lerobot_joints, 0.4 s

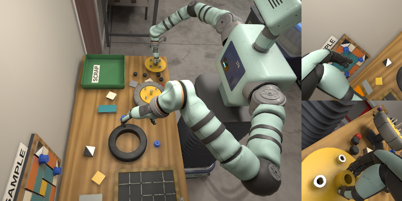R joints 28 74 -65 74 151 -66 -95, 329 -428 888, 0 0 -100, 0 100 0, 25, tips 13 20 105, 19 58 105, 5 56 105. L joints 78 79 -51 109 108 -97 79, 487 276 1311, 0 0 -100, -100 0 0, 81, tips 13 10 103, 20 -89 104, 5 -89 105. Torso joints 409. Base. Camera 523 581 1898, -11 -55 -83, -99 7 9
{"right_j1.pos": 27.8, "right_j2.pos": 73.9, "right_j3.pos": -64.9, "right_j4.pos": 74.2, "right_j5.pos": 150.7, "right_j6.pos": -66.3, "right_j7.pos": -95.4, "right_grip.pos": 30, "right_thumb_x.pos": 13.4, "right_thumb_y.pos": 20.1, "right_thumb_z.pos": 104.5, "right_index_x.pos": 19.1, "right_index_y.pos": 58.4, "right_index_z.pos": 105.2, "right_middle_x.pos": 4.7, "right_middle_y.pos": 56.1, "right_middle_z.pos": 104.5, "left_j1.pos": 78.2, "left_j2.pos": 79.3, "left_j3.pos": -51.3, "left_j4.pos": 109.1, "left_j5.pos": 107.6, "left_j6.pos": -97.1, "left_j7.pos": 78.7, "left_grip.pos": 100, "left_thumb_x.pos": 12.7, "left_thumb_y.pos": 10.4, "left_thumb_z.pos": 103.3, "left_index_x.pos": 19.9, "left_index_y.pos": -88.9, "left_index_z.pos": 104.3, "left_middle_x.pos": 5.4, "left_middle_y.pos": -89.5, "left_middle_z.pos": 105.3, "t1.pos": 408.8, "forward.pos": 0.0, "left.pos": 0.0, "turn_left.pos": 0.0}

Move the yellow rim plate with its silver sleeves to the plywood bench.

{"right_j1.pos": 25.4, "right_j2.pos": 70.9, "right_j3.pos": -61.2, "right_j4.pos": 71.1, "right_j5.pos": 148.3, "right_j6.pos": -68.0, "right_j7.pos": -95.3, "right_grip.pos": 12, "right_thumb_x.pos": 13.0, "right_thumb_y.pos": 31.2, "right_thumb_z.pos": 101.5, "right_index_x.pos": 18.8, "right_index_y.pos": 50.8, "right_index_z.pos": 103.2, "right_middle_x.pos": 4.7, "right_middle_y.pos": 52.7, "right_middle_z.pos": 103.0, "left_j1.pos": 78.3, "left_j2.pos": 79.3, "left_j3.pos": -51.2, "left_j4.pos": 109.1, "left_j5.pos": 107.7, "left_j6.pos": -97.2, "left_j7.pos": 78.7, "left_grip.pos": 100, "left_thumb_x.pos": 12.7, "left_thumb_y.pos": 10.3, "left_thumb_z.pos": 103.3, "left_index_x.pos": 19.9, "left_index_y.pos": -88.9, "left_index_z.pos": 104.3, "left_middle_x.pos": 5.4, "left_middle_y.pos": -89.5, "left_middle_z.pos": 105.3, "t1.pos": 408.0, "forward.pos": -0.1, "left.pos": 0.0, "turn_left.pos": 0.0}
